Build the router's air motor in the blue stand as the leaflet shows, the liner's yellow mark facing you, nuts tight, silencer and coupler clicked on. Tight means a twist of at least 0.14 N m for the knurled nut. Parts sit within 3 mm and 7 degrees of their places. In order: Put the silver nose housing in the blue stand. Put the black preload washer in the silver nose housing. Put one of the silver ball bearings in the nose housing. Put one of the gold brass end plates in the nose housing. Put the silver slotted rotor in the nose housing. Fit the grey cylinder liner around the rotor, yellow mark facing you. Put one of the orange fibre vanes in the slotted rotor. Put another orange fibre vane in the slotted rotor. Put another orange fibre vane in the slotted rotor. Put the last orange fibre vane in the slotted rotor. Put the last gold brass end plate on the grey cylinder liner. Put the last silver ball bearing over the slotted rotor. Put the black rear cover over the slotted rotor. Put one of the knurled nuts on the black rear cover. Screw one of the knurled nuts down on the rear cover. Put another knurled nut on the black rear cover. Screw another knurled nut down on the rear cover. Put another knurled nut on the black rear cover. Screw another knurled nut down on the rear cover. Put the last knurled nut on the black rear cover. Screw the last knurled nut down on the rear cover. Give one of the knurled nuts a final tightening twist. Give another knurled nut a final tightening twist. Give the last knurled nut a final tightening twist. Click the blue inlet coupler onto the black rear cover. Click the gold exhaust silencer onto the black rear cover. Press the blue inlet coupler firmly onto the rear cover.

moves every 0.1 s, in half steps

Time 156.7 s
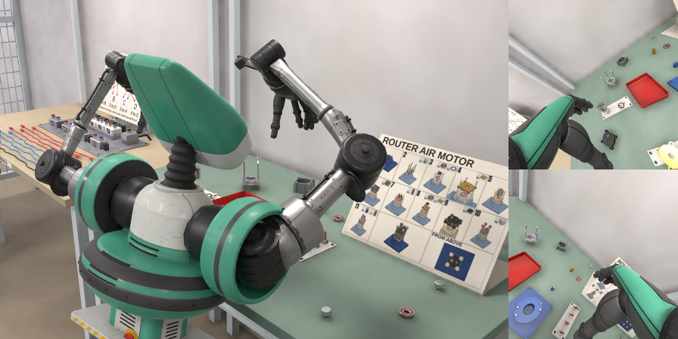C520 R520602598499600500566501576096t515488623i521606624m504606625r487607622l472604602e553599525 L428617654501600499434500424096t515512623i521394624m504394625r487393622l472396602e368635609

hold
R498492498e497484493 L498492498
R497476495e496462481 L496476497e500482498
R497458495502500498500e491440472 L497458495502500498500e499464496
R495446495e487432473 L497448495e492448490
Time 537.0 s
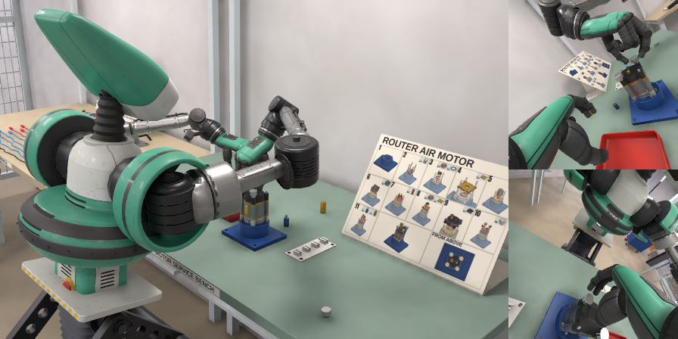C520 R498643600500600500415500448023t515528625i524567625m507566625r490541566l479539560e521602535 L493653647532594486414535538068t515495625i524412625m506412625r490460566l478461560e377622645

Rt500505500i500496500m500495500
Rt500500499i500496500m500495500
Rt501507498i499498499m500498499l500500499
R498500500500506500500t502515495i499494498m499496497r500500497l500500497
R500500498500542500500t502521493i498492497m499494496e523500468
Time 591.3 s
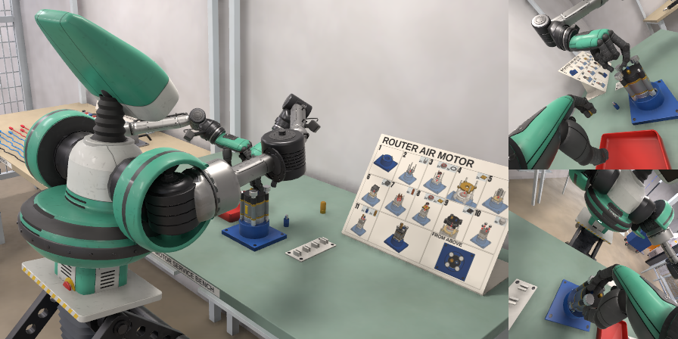C520 R507643607499600500415499448029t515525624i524569625m506569625r490541566l478539559e515601543 L493653647532594486414535538068t515495625i524412625m506412625r490460566l478461560e377622645

Rt500503500i500497500m500497500
R500502500t500505500i500492500m500496500
R500504500t500505500i500495500m500496500
Rt500505500i500495500m500496500
Rt500504500i500496500m500496500
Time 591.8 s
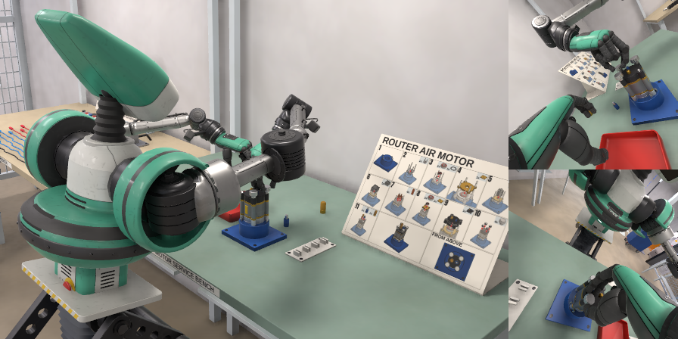C520 R507643607500600500415499448019t515530624i524563625m506564625r490541566l478539559e515601543 L493653647532594486414535538068t515495625i524412625m506412625r490460566l478461560e377622645

Rt500504500m500496500
R500500500500508500500t500504498i499499499m500499499
R500500500502548498500t501512496i499496498m500496498r500500498l501500498
R500502498502586498500t502519494i498492497m500493497r500500497e560500424
R501500496502602500500t502518494i498491497m500493497l501501497
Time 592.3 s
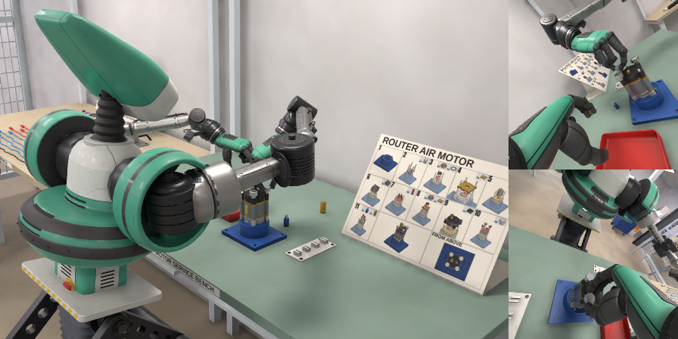C520 R507644608501600500402501479014t514533624i524561625m506561624r490541564l479539558e521602535 L493653647532594486414535538068t515495625i524412625m506412625r490460566l478461560e377622645

R500498498502606500500t503518494i498490497m499492497r500500497
R500498500502606500500r500500497l501500498e546494401
R498498500502606500500l500500498
R498500500502606500500r500500497l500500498e522468408
R500498500502604500500
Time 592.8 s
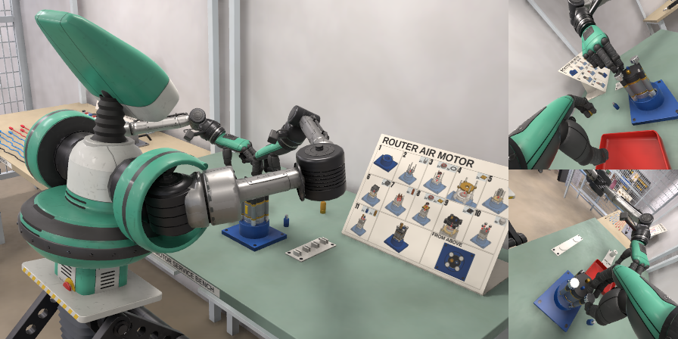C520 R508643607501600499429501571013t514533624i524561625m506561624r490540561l479540554e532598509 L493653647532594486414535538068t515495625i524412625m506412625r490460566l478461560e377622645

R498498500502596500500r500501497l500501498e496440446 Le498500500
R498498500502590500500
R498498500500588500500e478426486
R500498500500586498500r500501498l500501498
R500498500500586498500
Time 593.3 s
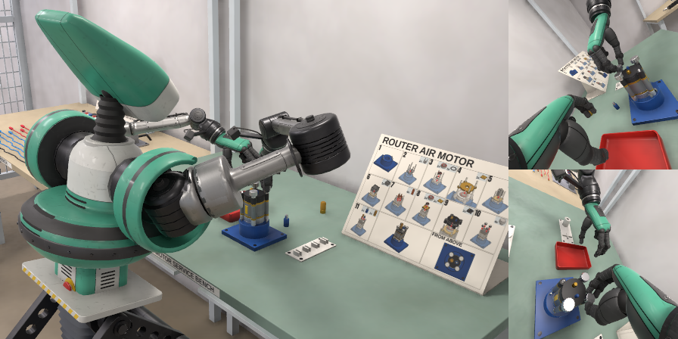C520 R507643607500600500507500600013t514533624i524561625m506561624r490541558l478541552e528580502 L493653647532594486414535538068t515495625i524412625m506412625r490460566l478461560e377622645

R500498500500592498500
R500498502500600498500
R500498502500604498500r500501499
R502498500500606498500
R502498500498606498500e448482588
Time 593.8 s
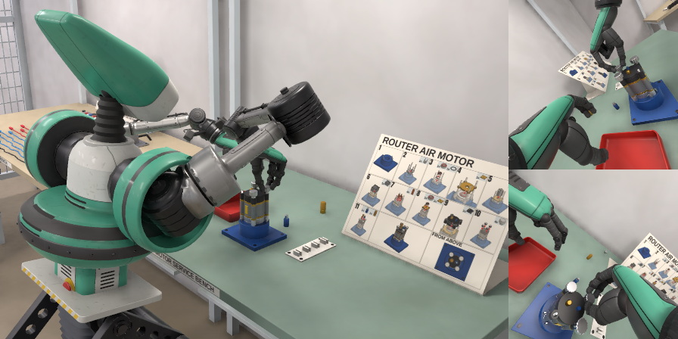C520 R507643607499600501584500555013t515533624i524561625m506560624r490543556l478542551e519570517 L493653647532594486414535538068t515495625i524412625m506412625r490460566l478461560e377622645

R502498500498606498500
R500498500498606498500e446504587
R500498500498606500500
R500498500498606500500e455526573
R498498500498596500500
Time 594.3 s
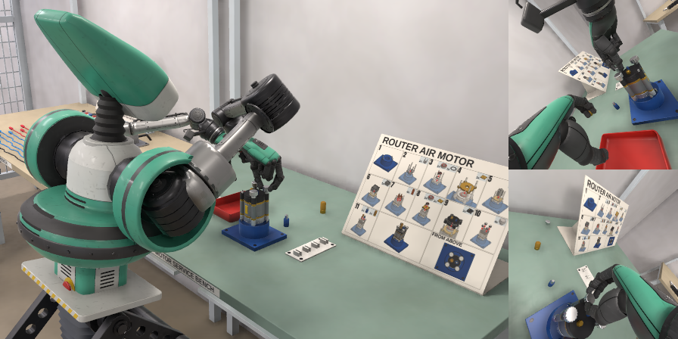C520 R507644607500600501592500460013t514532624i524560625m506560624r490543556l478542551e506572538 L493653647532594486414535538068t515495625i524412625m506412625r490460566l478461560e377622645

R498498500498558500500
hold
Rt505518494
hold
Rt503513496i499493498m500495498
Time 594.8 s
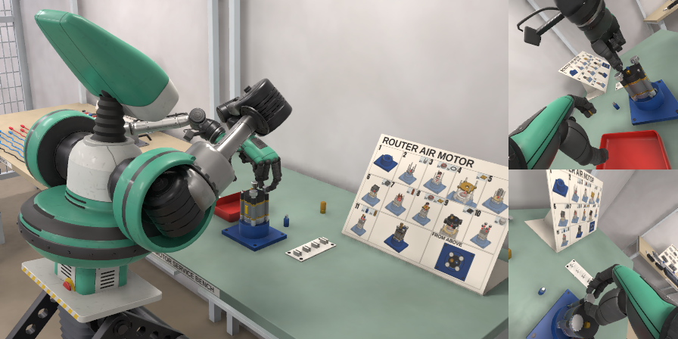C520 R506644608501600500579500438013t514533624i524560625m505560624r490543556l478542551e504575543 L493653647532594486414535538068t515495625i524412625m506412625r490460566l478461560e377622645

R498496500t500504499i500498499m500499499
Rt499499500i500501500m500501500
R498496498t499499500m500501500
R500494498500492500500t500498500i499502500m500502500
R500492500500454502500t500498500i500502500m500503500
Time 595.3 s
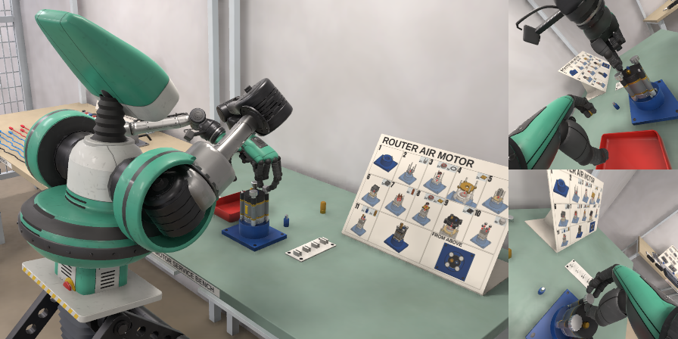C520 R507643607500600500580500440017t514530624i524562625m505562625r490543556l478542551e504575542 L493653647532594486414535538068t515495625i524412625m506412625r490460566l478461560e377622645

R500490500500414502500t500495500i500506500m500505500r500499502l500499501e526466448
R501494496500398502500t501495500m500505500r500499504l500498504e536466432
R501498496500396500500r500498507l501497504
R500500498500396502500m501502500l501499505e550492418
R500498500500396502500r500499503
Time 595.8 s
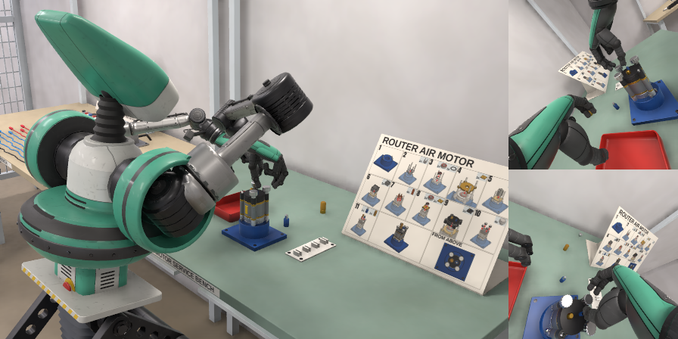C520 R507642607500600499596500527028t515525624i524568625m506568625r490541562l479539555e514569525 L493653647532594486414535538068t515495625i524412625m506412625r490460566l478461560e377622645

R500498500500396502500r500500502l500500502e551516414
R500500498502396502500r500500502l500500502
R500500498502398502500
R500500498500400502500r500500502l500500502e538546438
R500500500500406502500
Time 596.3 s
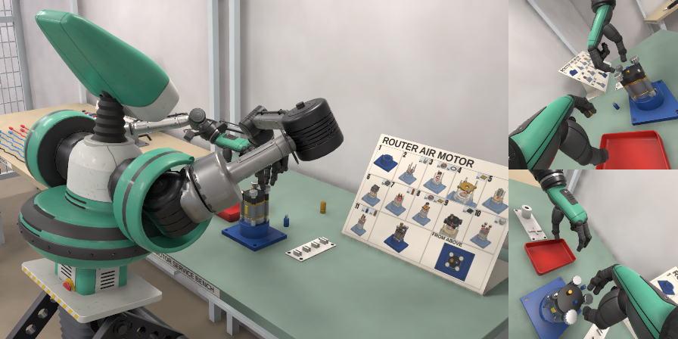C520 R507641607501600499532501595029t515525624i524568625m506569625r490540565l478539558e527577504 L493653647532594486414535538068t515495625i524412625m506412625r490460566l478461560e377622645

R502500502501412504500
R502502500499414504500
R504500501499412504500
R502500500499410504500
R500502500499404504500
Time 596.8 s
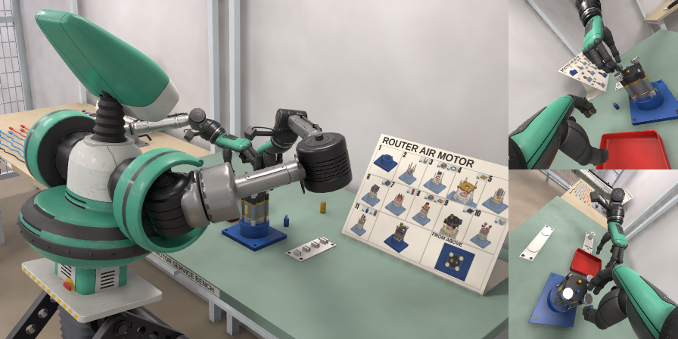C520 R508641607501600500451501587029t515525624i524568625m506569625r490540566l478539559e532593504 L493653647532594487414535538068t515495625i524412625m506412625r490460566l478461560e377622645

R500502500500398502500
R500502502500396502500e481530586
R500500502497394504500
R498500500498394502500
R496504499498394502500e445504604
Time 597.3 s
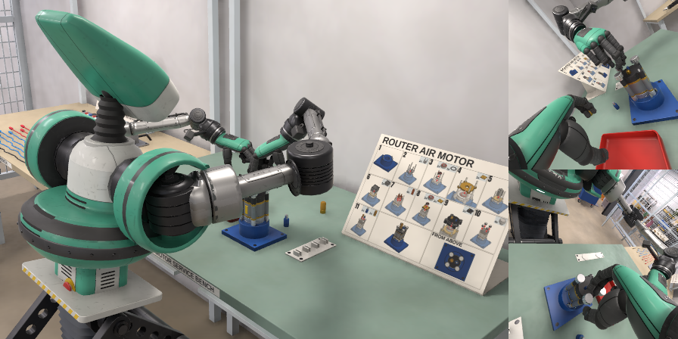C520 R508642607500600501400500508029t515525624i524568625m506569625r490540566l478539559e526602527 L493653647532594487414534538068t515495625i524412625m506412625r490460566l478461560e377622645

R498506500496396499500
R498504500496408499500
R496502499496448499500
R498500500498484500500
hold
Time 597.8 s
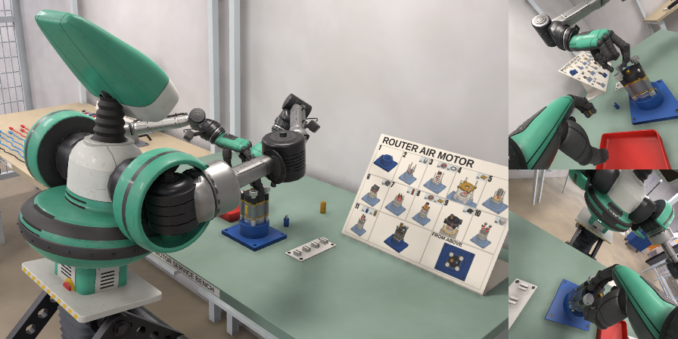C520 R507643608499600500415500448029t515525624i524568625m506569625r490540566l478539559e515602543 L493653647532594486414535538068t515495625i524412625m506412625r490460566l478461560e377623645

hold
Rt500503500i500496500m500497500
R498502500t500509500i500495500m500492500
Rt500504500i500495500m500496500
R500502498t500504500i500495500m500496500
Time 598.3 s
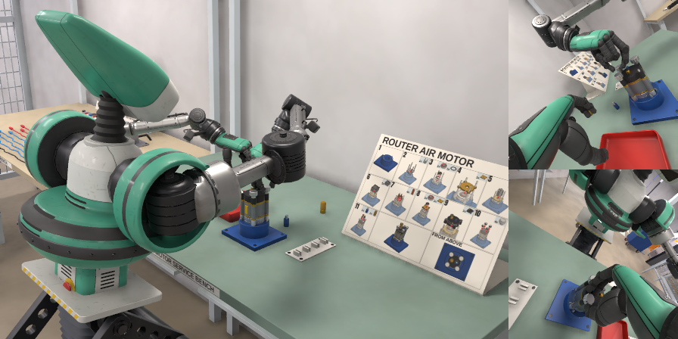C520 R507643607500600500415500448019t515530624i524564625m506563625r490540566l478539559e515602543 L493653647532594486414535538068t515495625i524412625m506412625r490460566l478461560e377623645

Rt501500500i500499500m500501500
R500500500500506500500t501505498i499498499m500498499
R500500500500544498500t501513496i499496498m500495498r500500497l501500498e528496469
R500500498500584498500t502519494i499492497m499491497
R503498496502602500500l501501497e563498408
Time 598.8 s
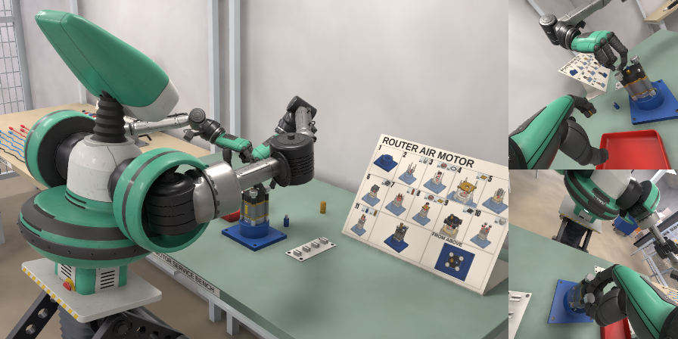C520 R507644608501600500403501477014t514532623i524562625m506561624r490540564l479539558e521602535 L493653647532594486414535538068t515495625i524412625m506412625r490460566l478461560e377623645

R500498498502606500500i499492498r500500497
R498498498502606500500m500492497l500500498e546488397
R498498498502606500500t503516495i498491498m500491497r500500497l500500498
R498500500502606500500i498491497r500500497l500500498
R498500500502604500500e511458423
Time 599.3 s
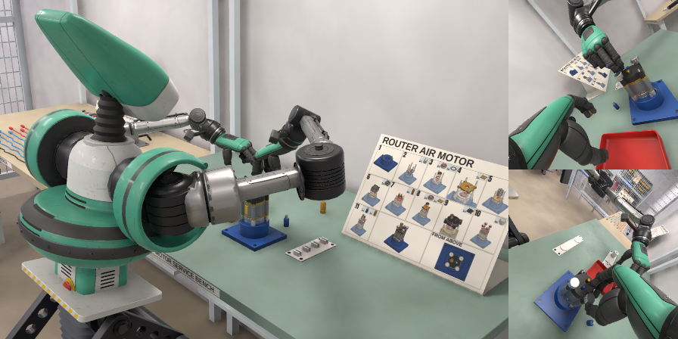C520 R508643607500600499428501569013t514533624i524561625m506560624r490540560l479540554e532598510 L493653647532594486414535538068t515495625i524412625m506412625r490460566l478461560e377622645

R498498500502598500500t503518494m500493497r500501497l500501498
R498498500502592498500e489432461
R498500500502588498500
R498498500500586498500t504518494m499492496r499501499l500501498e475432501
R498498500500586498500
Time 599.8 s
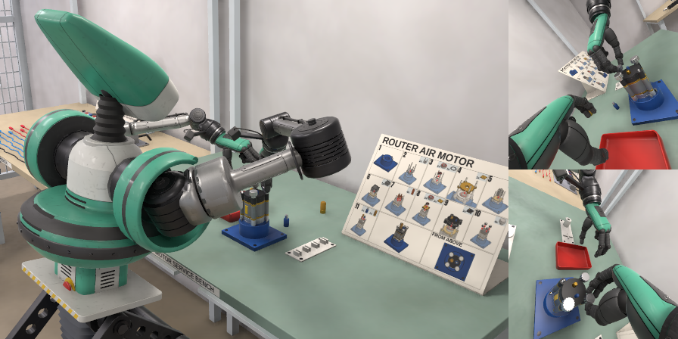C520 R507643607500600500506500600013t514533624i524561625m506561625r490541557l478541552e529582502 L493653647532594486414535538068t515495625i524412625m506412625r490460566l478461560e377622645

R500500500500592498500
R500498500500598498500r500502499
R500498500501602496500
R500498502499604496500e451466584
R500498502498606498500
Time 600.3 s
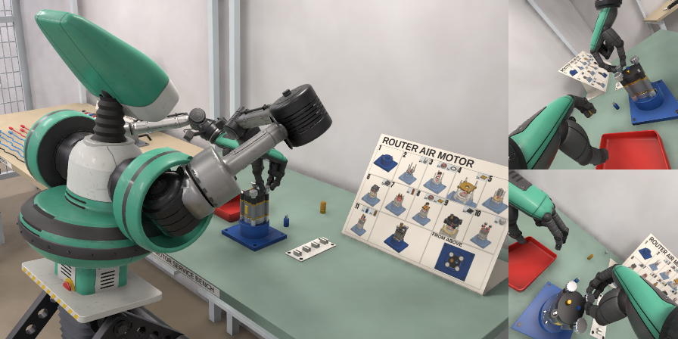C520 R507644607499600500583501556013t515533624i524561625m505560624r490543556l478542551e519571517 L493653647532594487414535538068t515495625i524412625m506412625r490460566l478461560e377622645

R500498502498606498500e444488589
R500498502499606496500
R500498500499606496500
R500498500498604498500e453524574
R500498500498598498500
